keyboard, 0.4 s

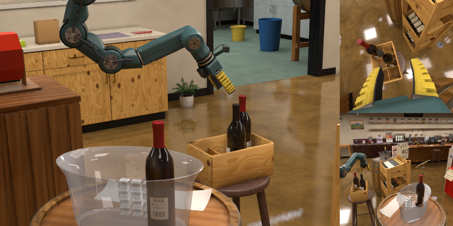R 190 503 2022, 52 82 24, 43 0 -90, 67. Base. Camera 723, -1 28 96, 100 3 0

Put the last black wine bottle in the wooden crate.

> a38 r32 s83 e10 x1
